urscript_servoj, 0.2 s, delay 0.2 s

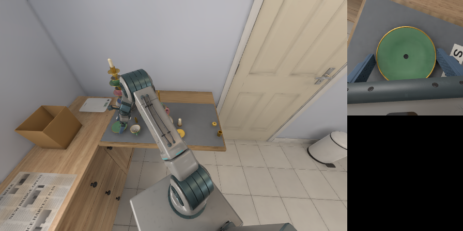R joints -4 53 0 88 45 43 67, 651 152 853, 7 49 -87, 99 -14 0, 110. Torso joints 542. Base. Head -31 48. Camera -8 109 1553, 58 -35 -74, -52 -86 0
servoj([-0.0761, 0.9186, -0.0015, 1.5297, 0.7890, 0.7447, 1.1763])
rq_move(0)
set_torso([0.542])
set_base([0.000, 0.000, 0.0000])
set_head([-0.5413, 0.8308])

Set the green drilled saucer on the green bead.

servoj([-0.0811, 0.9251, 0.0002, 1.5254, 0.7916, 0.7384, 1.1785])
rq_move(35)
set_head([-0.5392, 0.8311])
